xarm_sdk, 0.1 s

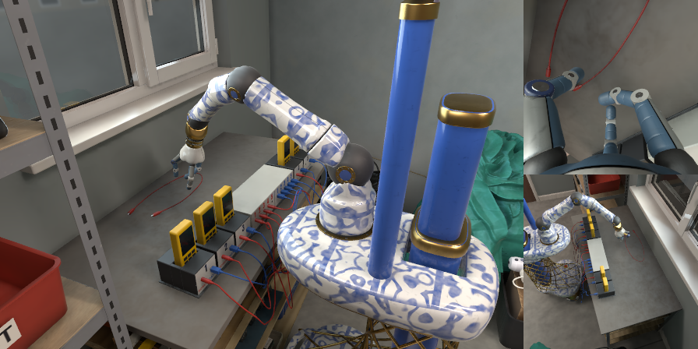R 678 -111 863, 29 4 -96, -95 -15 -29, 55, tips 0 -51 147, -9 -5 129, -39 23 147. Base. Camera -129 816 1501, 42 -78 -47, -89 -46 -4
arm.set_servo_cartesian([678.5, -111.0, 863.1, -163.2, -0.6, -81.1])
arm.set_gripper_position(330)
arm.move_thumb(0.0, -50.6, 146.9)
arm.move_index(-9.3, -5.3, 129.0)
arm.move_middle(-38.9, 23.1, 146.8)
base.move(0.0, 0.0, 0.0)

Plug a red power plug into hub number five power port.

arm.set_servo_cartesian([684.3, -103.1, 859.7, -164.9, -3.7, -69.5])
arm.set_gripper_position(367)
arm.move_thumb(0.0, -50.4, 146.9)
arm.move_index(-18.3, -10.4, 116.0)
arm.move_middle(-38.6, 23.0, 146.7)
